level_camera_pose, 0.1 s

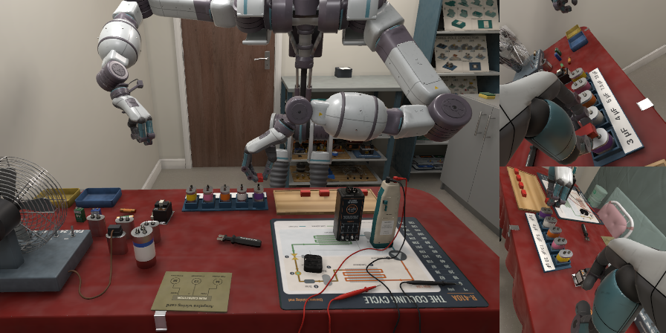R -378 405 1157, -1 100 -1, 70 0 -71, 10, tips 24 37 133, 26 80 136, 8 54 93. L 30 483 1059, 0 100 0, 100 0 8, 12, tips 21 -42 153, 33 -74 154, 9 -74 154. Base. Camera 600, 0 39 92, 100 1 0
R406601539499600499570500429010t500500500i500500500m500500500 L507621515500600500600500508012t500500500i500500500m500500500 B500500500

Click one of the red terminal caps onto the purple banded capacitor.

Rm500500499 L507624514500600500600500501001t504467486i497516494m499514493
